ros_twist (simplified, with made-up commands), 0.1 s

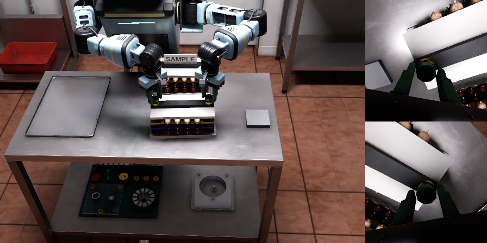R 515 107 159, 0 -1 -100, 73 -68 0, 39. L 503 327 160, 0 -1 -100, -52 -85 0, 39. Base. Camera 1780 314 1228, -72 -6 -69, -5 100 -3

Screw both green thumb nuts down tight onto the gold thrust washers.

right_twist: {linear: {x: 0.000, y: 0.000, z: 0.000}, angular: {x: 0.04, y: -0.03, z: 1.81}}
right_gripper: {position: 0.039}
left_twist: {linear: {x: 0.005, y: 0.001, z: 0.003}, angular: {x: -0.01, y: -0.01, z: 2.20}}
left_gripper: {position: 0.039}
cmd_vel: {linear: {x: 0.000, y: 0.000}, angular: {z: 0.00}}
